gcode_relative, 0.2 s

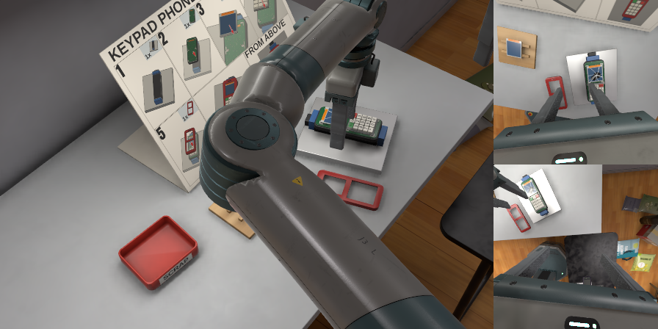R 522 -295 1040, 0 0 -100, 0 -100 0, 128. L 643 -53 889, -1 0 -100, 55 -84 -1, 68. Camera 155 477 1673, 52 -34 -78, -59 -80 -5

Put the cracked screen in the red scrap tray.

T2 G91 G1 X26.5 Y-15.9 Z-0.4
